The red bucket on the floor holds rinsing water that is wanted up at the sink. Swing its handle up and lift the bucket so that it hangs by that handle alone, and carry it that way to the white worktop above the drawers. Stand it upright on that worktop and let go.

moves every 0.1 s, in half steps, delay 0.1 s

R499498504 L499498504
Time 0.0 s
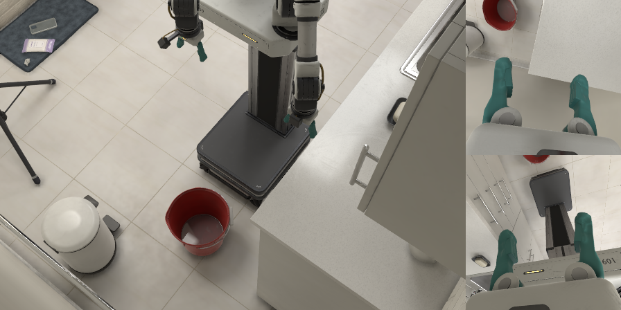C562 R457827508500600500421500561072e462738577 L535845452500600500579500439072e533741512

R501498516
R501498537
R502498553
R501498557
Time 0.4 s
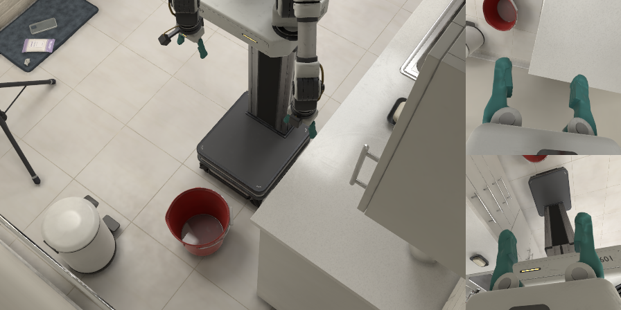C562 R458827512500600500421500561072e462737580 L535845452500600501579500439072e533741511

R502500543
R500500520
hold
hold
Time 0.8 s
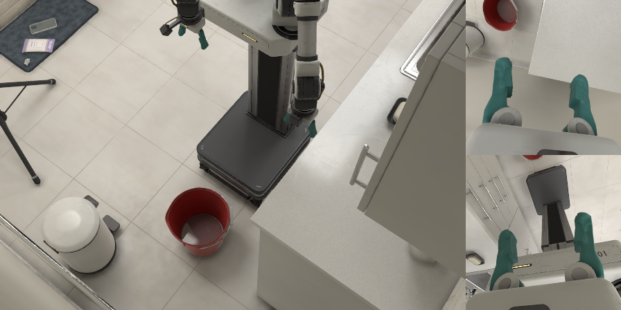C562 R458827519500600500421500561072e463736588 L535844452500600500579500439072e534741511

R500498502
hold
hold
hold
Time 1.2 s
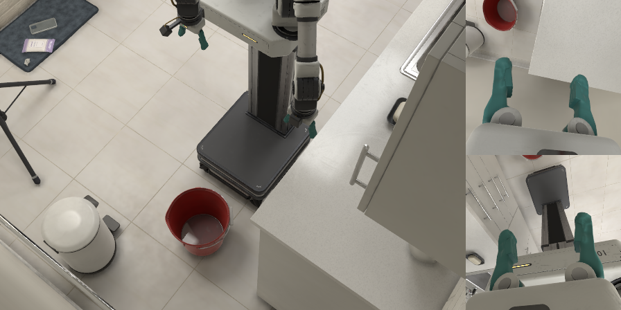C562 R458827519500600500421500561072e463736587 L535845452500600501579500439072e533741511

hold
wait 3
R499498506
hold
R499498506
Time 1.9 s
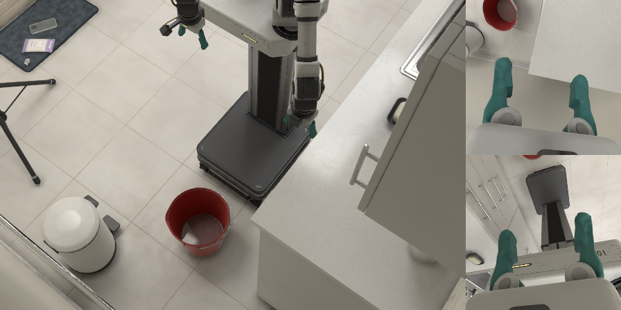C562 R458827519500600500421500561072e463736588 L535845452500600501579500439072e533741511

hold
hold
L500498502
L500502500498502500500
L499514494495508497500
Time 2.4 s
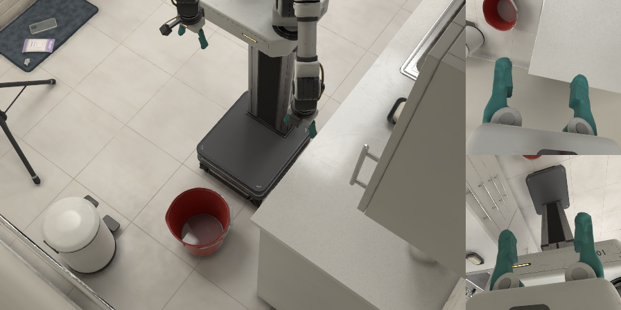C562 R458827519500600500421500561072e463736588 L535845452500600500579500438072e533741511

L499528485491516494500
L499544475487526493500
L496556469482534490500
L491570464478544489500
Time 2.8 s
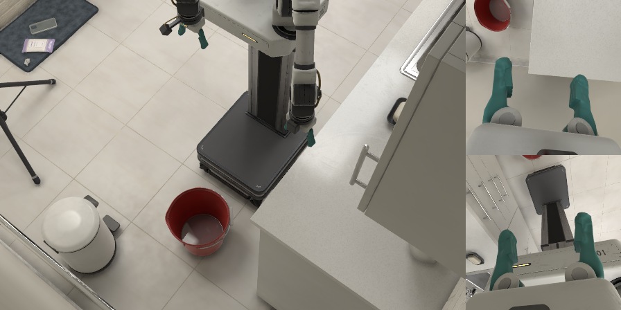C562 R458827519500600500421500561072e463736588 L535852448503600493569493428072e533743507

L483578462474552489500e478536445
L472586464470562488500
L461588470466570487500
L449590482465576491500
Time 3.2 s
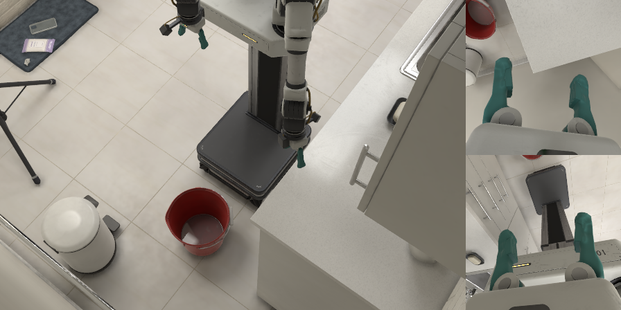C562 R458827519500600500421500561072e463736588 L530869439504596473536474410072e529751496

L436590495463580493500e463570440
L424586514462582497500e458578443
L416578532461584501500e453584450
L410568554462582507500
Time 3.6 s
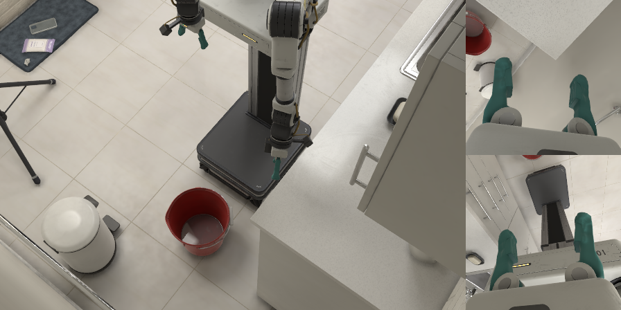C562 R458827519500600500421500561072e463736588 L517888439486587453483451415072e522765483

L410558572461578511500
L417544590462574515500e456596475
L427530600466566520500e458592484
L441516604469558524500e463588491
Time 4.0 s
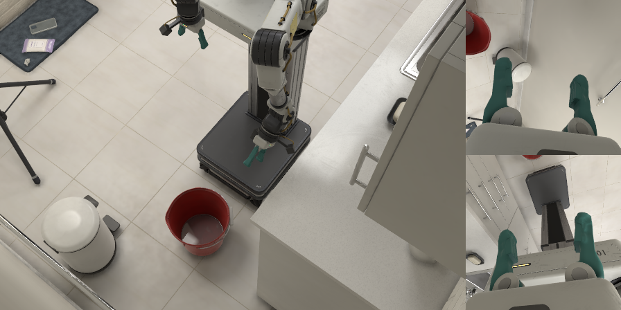C562 R458827519500600500421500561072e463736588 L499900454451571449449429450072e512783476

L454504601473548525500e470586498
L467496597477540526500e471576502
L477490587479532524500e476568506
L486486573484526521500e482558509
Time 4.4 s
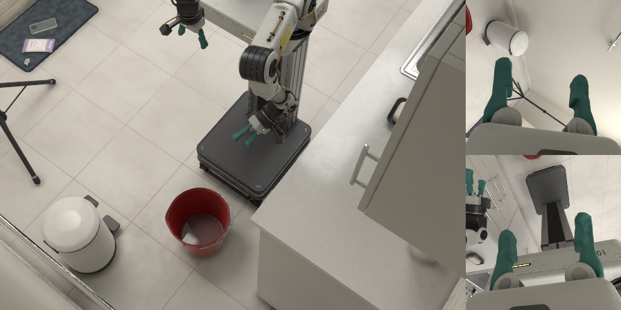C562 R458827519500600500421500561072e463736588 L491901474425552458452415481072e505800476

L493486556488518518500e486544507
L498488540491512513500
L499494524495506507500
L500496510497504504500
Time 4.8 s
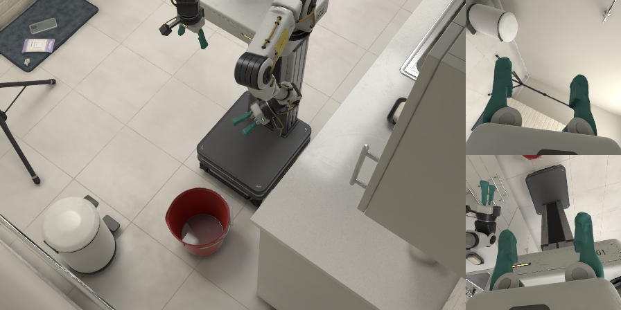C562 R458827519500600500421500561072e463737588 L490898484416540464459409493072e502810477

hold
hold
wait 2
L499496504
hold
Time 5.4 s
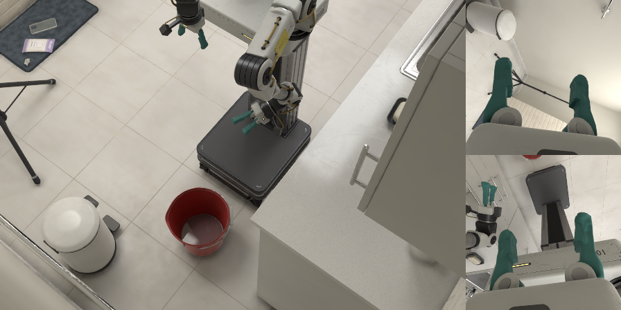C562 R458827519500600500421500561072e463737588 L490898485415540465460409494072e502811478

L501496504
hold
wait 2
L500500502
R502504502 L500504502
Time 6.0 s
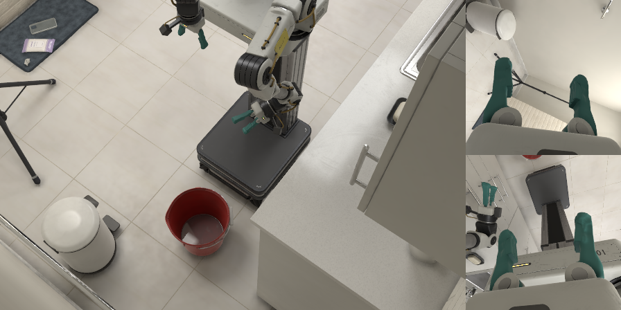C562 R458827519500600500421500561072e463737588 L490898485415539465460409494072e502810478

R502512502e500512500 L500512502e500516500
R501518504e500522502 L500518502e500522500
R499524504e499530504 L502524502e498528500
R500530502e500532500 L502530502e500534500
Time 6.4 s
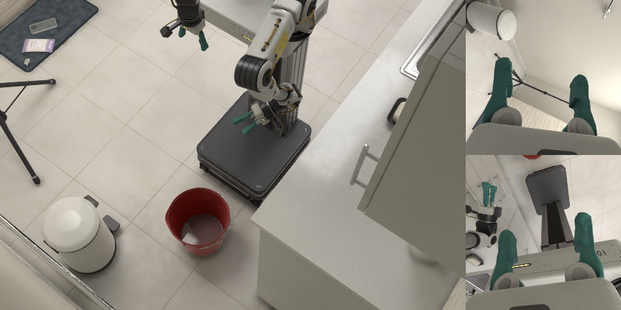C562 R458829519500600500421500561072e463739588 L490901485415539465460409494072e502813478

R500538502e500538500 L500538502e500540500
R502544502e500542500 L500544502e500546500
R501550504e500544498 L500548502e500550500
R501552504e501544496 L500550502e502554500
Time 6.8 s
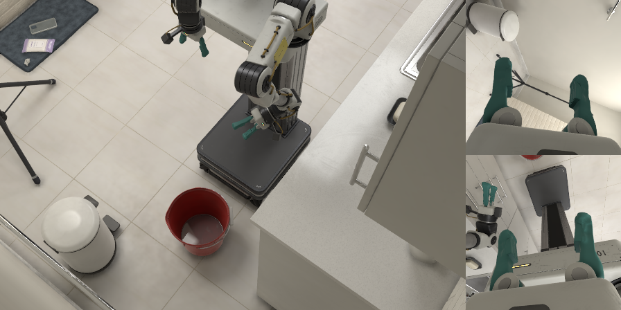C562 R458837519500600500421500561072e463747588 L490909485415539465460409494072e501821478

R500546502e500542498 L502546502e502550500
R500542502e500542500 L501542504e500546500
R500542502e500544500 L501542504e500546500
R502542502e500544500 L500542502e500544500
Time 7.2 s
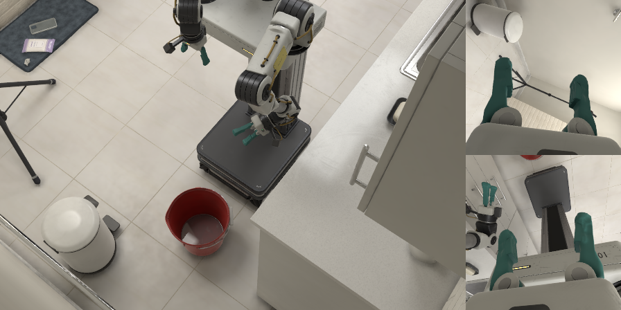C562 R458848519500600500421500561072e463756587 L490919485415539465460408494072e502831478

R502542502e500544500 L500542502e500544500
R499542504e500544502 L500542502e500544500
R499544504e500544500 L500544502e500546500
R502542502e500544500 L500540502e500544500
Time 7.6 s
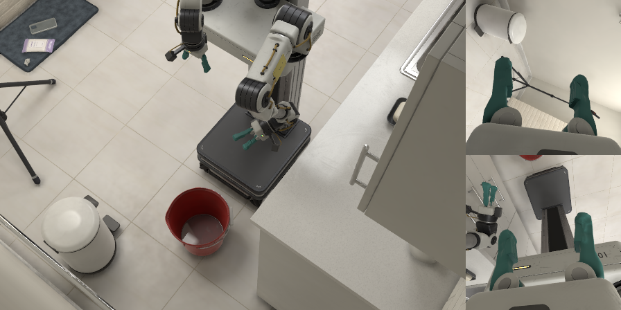C562 R458857519500600500421500561072e463765587 L490928485415539465460409494072e502841478

R502542502e500544500 L502542502e500544500
R500540502e500544502 L502542502e500544500
R499542504e500542500 L500542502e500546500
R501544504e500542500 L500542502e500544500
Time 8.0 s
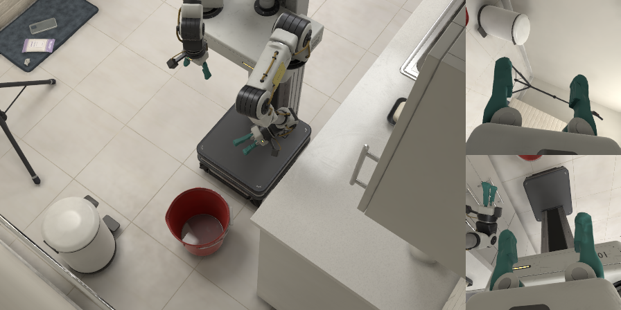C562 R458866519500600500421500561072e463774587 L490938485415539465460409494072e502850478

R502542502e500542500 L500540502e500542500
R500540502e500544502 L502540502e500542500
R500540502e500544502 L502540502e500542500
R500542502e500544500 L500542502e500546500
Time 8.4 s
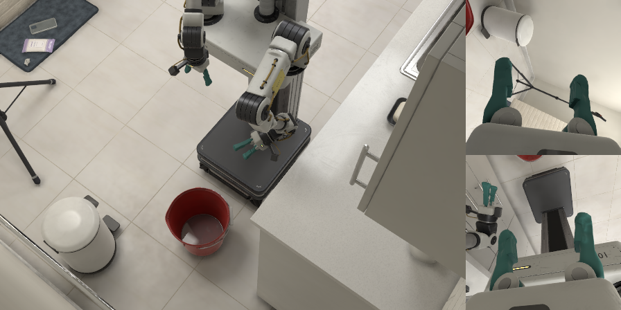C562 R458875519500600500421500561072e463783587 L490947485415539465460409494072e502859478

R502542502e500544500 L500542502e500544500
R502540502e500544502 L500540502e500544500
R502542502e500544500 L500542502e500544500
R500542502e500544500 L500542502e500544500
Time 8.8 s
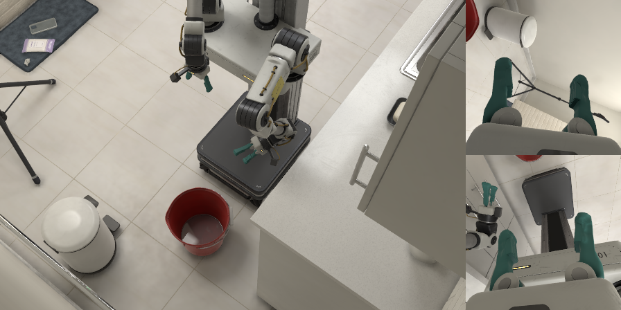C562 R458884519500600500421500561072e463792587 L490956485415539465460409494072e502868478

R499544504e500544500 L502542500e500546500
R499544504e500544500 L502544500e502546500
R502542502e500544500 L500542502e500546500
R502540502e500544500 L500540502e500544500
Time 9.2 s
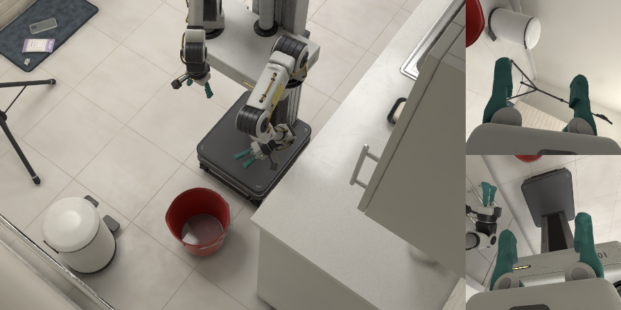C562 R458894519500600500421500561072e463802587 L490965485415539465460409494072e502877478

R500542502e500544500 L500540502e500544500
R500542502e500544500 L502542502e500544500
R500544502e500544500 L500544502e500546500
R502544502e500544500 L500544502e502548500
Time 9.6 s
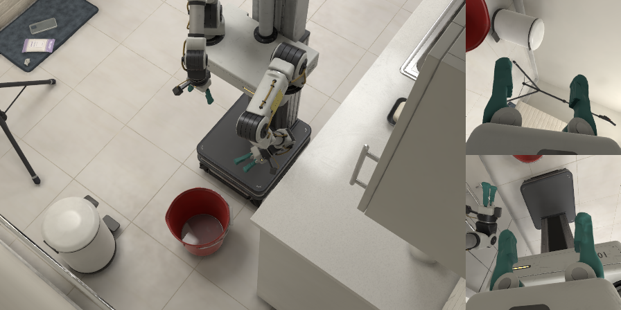C562 R458903519500600500421500561072e463811587 L490974485415539465460409494072e502886478

R502544502e500544500 L500542502e502546500
R500540502e502544502 L502540502e500544500
R500542502e502544502 L500542502e500544500
R500542502e500544500 L500542500e500544500
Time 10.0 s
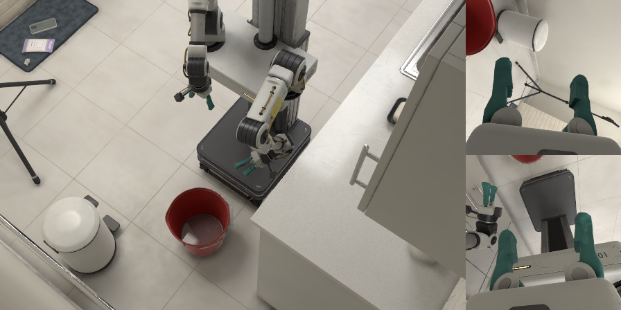C562 R458912519500600500421500561072e463820587 L490983485415539465460409494072e502896478

R502544502e500544500 L500542500e500546500
R502540502e500544502 L502540502e500544500
R500534502e499544506 L500536502e500538500
R500528502e501540506 L500528502e498532500
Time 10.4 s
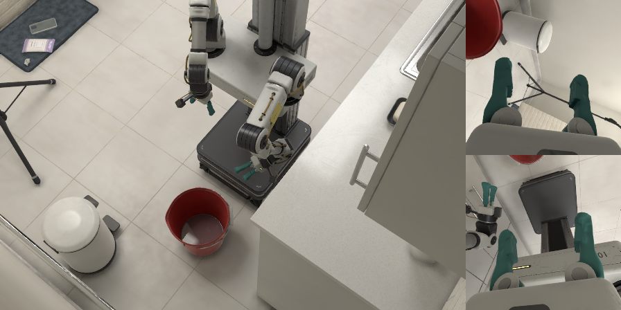C562 R458921519500600500421500561072e463829587 L490992485415539465460409494072e502905478

R500522502e501530504 L500520502e498524500
R499516504e500518502 L500514500
R502510502e500508500 L500510500
hold
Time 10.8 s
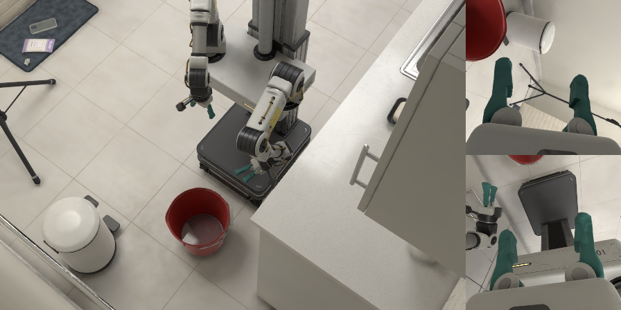C562 R458926519500600500421500561072e463836588 L490997485415540465460409494072e501910478

hold
hold
L502500502
R500506502e500508500 L502506502e500510500
R500518502e500518500 L500516502e500520500
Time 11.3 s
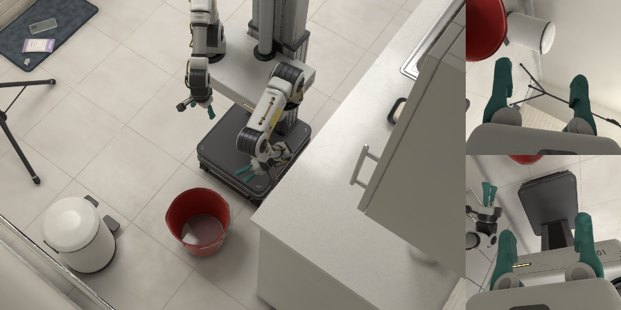C562 R458927519500600500421500561072e463836588 L490998485415540465460409494072e501910478

R500528502e500530502 L500528500e500530500
R500536502e500538502 L500536500e500538500
R502544502e500544500 L500544502e502546500
R502552502e499544496 L500552502e502554500
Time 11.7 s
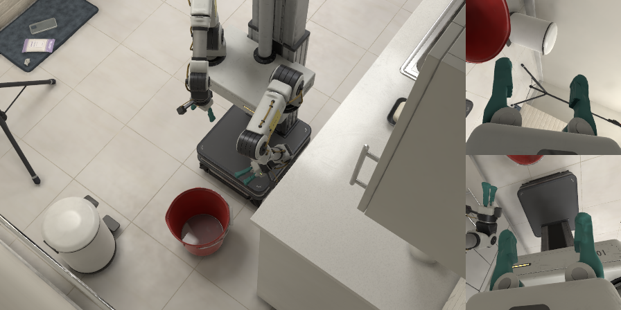C562 R458932519500600500421500561072e463842588 L490999485415539465460409494072e501916478

R500554502e499544494 L500554500e502556500
R500548502e500544498 L500546502e500548500
R500544502e500544500 L502544502e500548500
R502540502e500544502 L502540502e500544500
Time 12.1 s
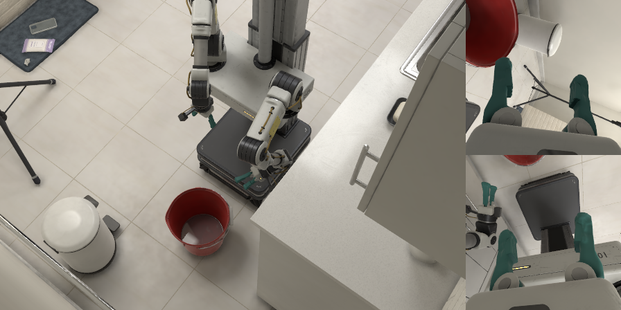C562 R458943519500600500421500561072e463851587 L490999485415539465460408494072e502927478

R500542502e500544500 L500542500e500544500
R500544502e500544500 L500542500e500546500
R500542502e500544500 L500542502e500544500
R502540502e500542500 L500542502e500544500
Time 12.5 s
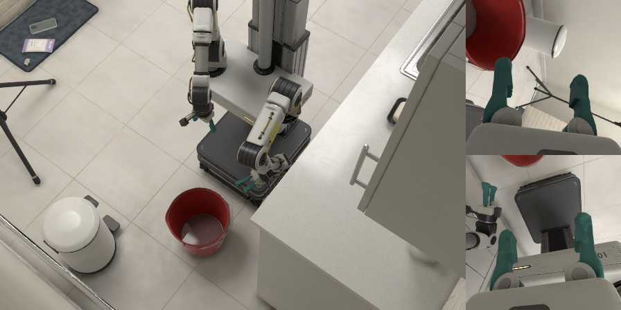C562 R458953519500600500421500561072e463861587 L490999485415539465460408494072e502936478

R502540502e500542500 L500540502e500542500
R500542502e500542500 L500542502e500544500
R500540500e500542500 L500538500e500542500
R500542500e500544500 L500540500e500544500
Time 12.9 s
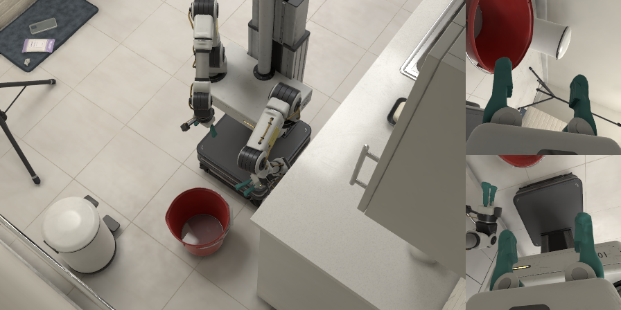C562 R458961519500600500421500561072e463869587 L490999485415539465460409494072e502945478

R500542502e500544502 L500542500e500544500
R500540502e500544502 L500542502e500544500
R502542502e500544500 L502542502e500546500
R502544502e500544500 L502542502e500546500
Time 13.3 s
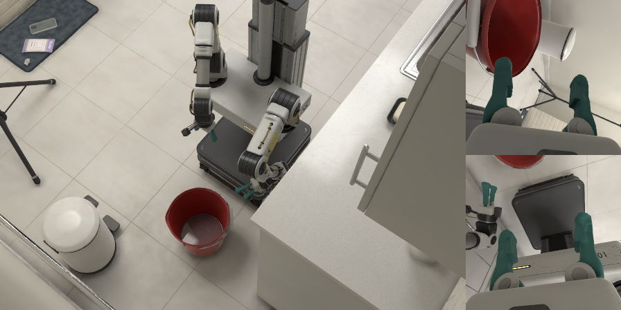C562 R458970519500600500421500561072e463879587 L490999485415539465460409494072e502954478

R500544502e500544500 L500544500e502546500
R500542502e502544500 L500542500e500544500
R500540502e502542500 L500540500e500542500
R500536502e500542502 L500536502e500540500
